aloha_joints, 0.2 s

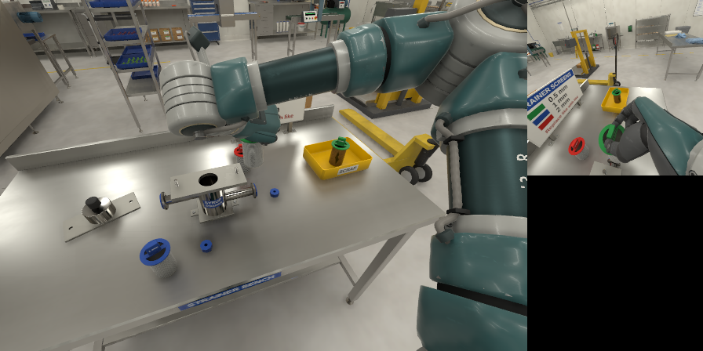R joints 126 31 -110 116 -107 111 0, 543 -137 271, 68 -3 -73, -4 -100 0, 12, tips 15 27 124, 15 63 125, 7 45 63, -10 42 56, -22 42 51. Torso joints 670. Base. Camera 133 -29 517, 70 -23 -68, -31 -95 0
[2.199, 0.545, -1.915, 2.018, -1.860, 1.930, -0.008, 0.13, 0.015, 0.027, 0.124, 0.015, 0.063, 0.125, 0.007, 0.045, 0.063, -0.010, 0.042, 0.056, -0.022, 0.042, 0.051, 0.670, 0.000, 0.000, 0.000]

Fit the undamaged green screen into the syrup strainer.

[2.284, 0.356, -1.996, 1.888, -1.739, 1.832, 0.021, 0.00, 0.016, 0.038, 0.122, 0.017, 0.053, 0.122, 0.007, 0.045, 0.062, -0.010, 0.043, 0.056, -0.022, 0.042, 0.050, 0.669, 0.000, 0.000, 0.000]
